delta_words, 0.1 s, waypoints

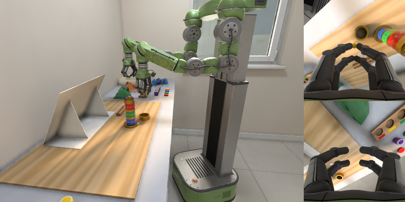R -174 260 1265, 0 100 0, 75 0 66, 22, tips 18 -19 130, 18 19 130, -18 19 130, -18 -19 131. L -54 294 962, 0 100 1, -66 1 -75, 7, tips 19 12 147, 18 -12 146, -18 -6 146, -18 6 146. Base. Camera 1260, -1 34 94, 100 2 0

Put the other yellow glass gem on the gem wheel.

R right 0 tipaway 0 close 1t500500500i500500500m500500500r500500500 L left 80 up 60 near 130 tipnear 1 ccw 43 close 7t500494498i500509497m500506497r500494497 B500500500
